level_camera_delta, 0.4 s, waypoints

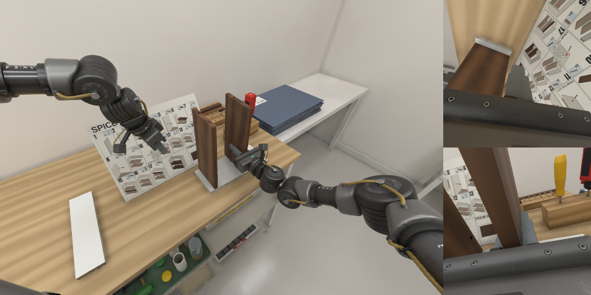R 53 503 570, -56 0 83, 83 0 56, 15. L -199 427 463, 24 94 24, -71 0 70, 0. Base. Head 12 42. Camera 628, 0 67 74, 100 0 0

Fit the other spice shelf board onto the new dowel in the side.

R499503500500500500485 L511457505 B500500500 E499500
